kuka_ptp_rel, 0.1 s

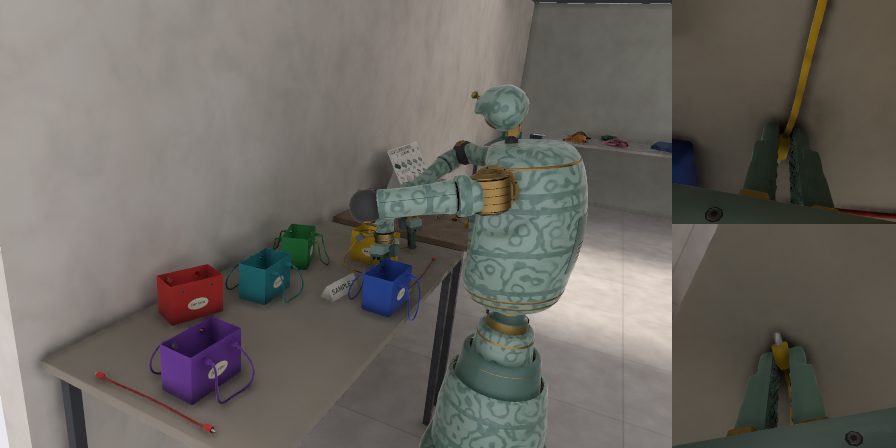R joints 97 43 -120 106 -120 82 -4, 422 -248 13, -12 -11 -99, -70 71 0, 11. L joints 88 27 -108 106 -123 88 49, 382 96 13, -16 2 -99, -11 -99 -1, 11. Torso joints 303. Base. Camera -164 1529 688, 44 -84 -31, -88 -48 6

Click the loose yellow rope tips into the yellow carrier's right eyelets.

R: PTP_REL {A1 0.57, A2 0.20, A3 0.06, A4 0.42, A5 0.18, A6 0.46, A7 -0.16}
R: GRIP(0.0)
L: PTP_REL {A1 0.24, A2 0.11, A3 0.08, A4 0.32, A5 0.08, A6 0.18, A7 0.07}
L: GRIP(0.0)
